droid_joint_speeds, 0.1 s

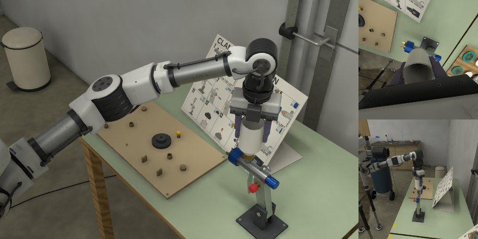R joints 11 105 76 52 -94 -110 95, 745 -391 275, 0 0 -100, 33 -95 0, 57. Torso joints 627. Base. Camera -36 -702 1030, 63 42 -65, 55 -83 -1

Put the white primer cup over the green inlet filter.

[0.02, -0.07, -0.13, 0.00, 0.13, -0.06, 2.02, 0.54, -0.001, 0.000, 0.000, 0.00]
